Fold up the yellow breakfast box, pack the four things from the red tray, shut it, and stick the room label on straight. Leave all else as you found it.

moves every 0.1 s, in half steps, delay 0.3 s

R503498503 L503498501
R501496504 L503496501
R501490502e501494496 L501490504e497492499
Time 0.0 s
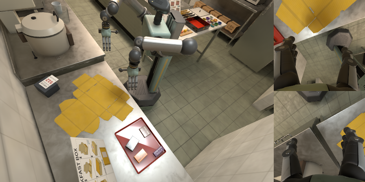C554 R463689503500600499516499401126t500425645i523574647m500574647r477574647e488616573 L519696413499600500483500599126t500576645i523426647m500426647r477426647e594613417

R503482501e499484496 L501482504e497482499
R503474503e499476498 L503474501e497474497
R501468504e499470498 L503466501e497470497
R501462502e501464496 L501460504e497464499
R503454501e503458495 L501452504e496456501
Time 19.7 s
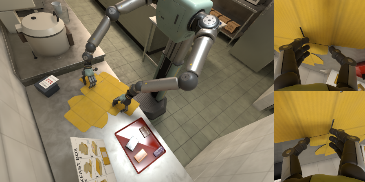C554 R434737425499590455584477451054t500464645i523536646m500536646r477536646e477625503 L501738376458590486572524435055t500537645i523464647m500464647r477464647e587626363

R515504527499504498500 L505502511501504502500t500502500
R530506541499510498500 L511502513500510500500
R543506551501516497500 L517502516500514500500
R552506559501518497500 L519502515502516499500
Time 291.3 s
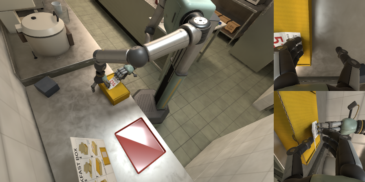C554 R494714431426534442473406479024t500475645i523517646m500516647r477516646e557672545 L462720406493600496422492438095t500558645i523443646m500444646r477444647e519607376

R497496499e489498497 L508506504
R497496499 L508498504i500499500r500498500
R497498499t500501500 L508488506r500503501
L513484508r500504501e500486494
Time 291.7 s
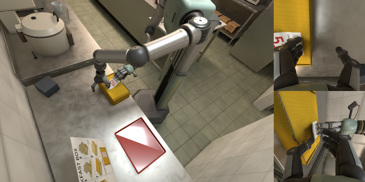C554 R494714430426534442473406479021t500477644i523517646m500516647r477516646e557672545 L463720407494600495422492438095t500558645i523445647m500444646r477440646e519607377

Rt500500501 L516490512
Rt500499501 L516506512r500503500
L509518508
R501500502t500499501 L506520505r500501500
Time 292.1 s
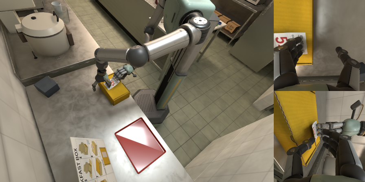C554 R493713430426535442473406479020t500478644i523517646m500516647r477516646e556672544 L465718408492599494422490438095t500557645i523444647m500444646r477442647e519605375

L503518503i500501500
Rt500499500 L503518501
Rt500499500 L503518501
Lm500499501
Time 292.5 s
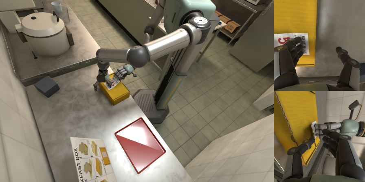C554 R493713430426534442473406479021t500477645i523517646m500516647r477516646e556672544 L466720409492600494422490438095t500558645i523444646m500445646r477444646e520606376

Rt500499500
hold
hold
Li500501501r500500501
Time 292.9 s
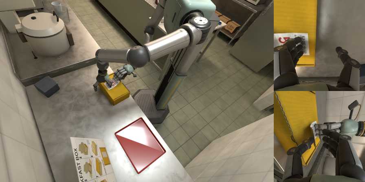C554 R493713430426534442473406479022t500477645i523517646m500516647r477516646e556672544 L466720409494600496422492438095t500558645i523444646m500444646r477444646e519607376

Lm500499501
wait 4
R501500502
Lm500498501
hold
hold
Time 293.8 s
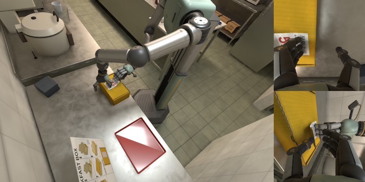C554 R493713430426534442473406479023t500476645i523517646m500516647r477516646e556672544 L466720409494600496422493438095t500558645i523444647m500444647r477444647e519607376

R501500504
hold
R504500505
R504500507 Lm500498500
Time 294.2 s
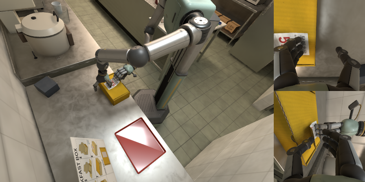C554 R493713430426534442473406479023t500476645i523517646m500516647r477516646e556672544 L466720409494600496422493438096t500558645i523444647m500444647r477444647e519607376

R506500506 Li500502500
R506500506
R509500508t500502499
R509498508t500503499 Lr500501501
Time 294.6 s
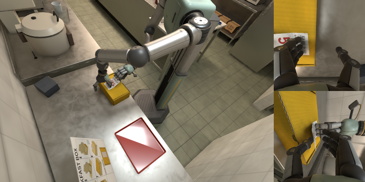C554 R494714431426534442473406479024t500475645i523517646m500516647r477516646e556672545 L466720409494600496422493438096t500558645i523443647m500444647r477444647e519607376

R506498506
R503500503t500502500
Rt500503500 Li500502501
Rt500503500
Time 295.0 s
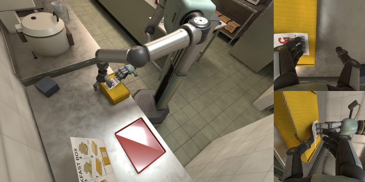C554 R495714432426534442473406479023t500476645i523517646m500516647r477516646e557672546 L466720409494600496422493438096t500558645i523444646m500444647r477444647e519607376

Rt500503500
Rt500503500
Li500503501
hold
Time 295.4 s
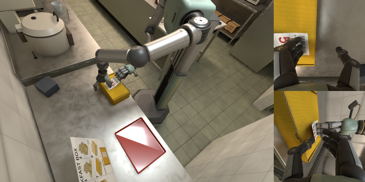C554 R495714432426534442473406479020t500479645i523517646m500516647r477516646e557672546 L466720409494600496422493438096t500558645i523444647m500444647r477444647e519607376

Lr500501500
hold
Lm500497500
R503498503
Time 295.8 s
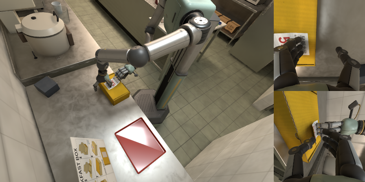C554 R495714432426534442473406479018t500481645i523517646m500516647r477516646e557672546 L466720409494600496422493438095t500558645i523444647m500444647r477444647e519607376

R509498508 L504514501
R518496517 L504500501
R527492525 L504486501
R536486535 L508476504i500502500m500499500
